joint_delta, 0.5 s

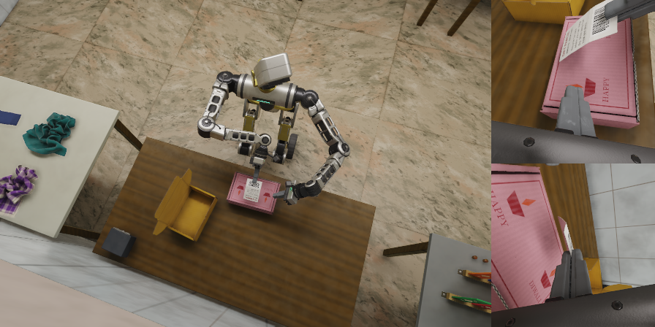R joints 100 4 -98 105 -146 94 12, 508 58 949, 91 -1 -43, 43 0 91, 0. L joints 67 47 -47 82 106 -76 108, 552 177 930, 22 -75 -63, -94 1 -34, 0. Torso joints 281. Base. Camera 905 213 2440, -30 -14 -94, -27 96 -6

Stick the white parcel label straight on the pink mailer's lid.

R491500489498489495508500 L501498499497499499499500 B500500500
